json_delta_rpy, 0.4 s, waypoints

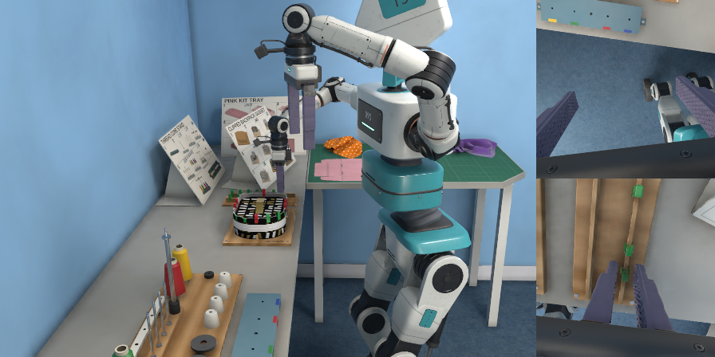R 338 -433 43, 0 0 -100, -28 -96 0, 21. L 430 329 463, 0 0 -100, 0 -100 0, 128. Base. Camera 705 1496 790, -15 -93 -34, -98 18 -4

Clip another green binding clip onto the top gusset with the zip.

{"right": {"position": {"x": 0.0, "y": 0.0, "z": 0.4}, "grip": 0.00}, "base": {"forward": -0.2, "left": 0.0, "turn_left": 0.0}}
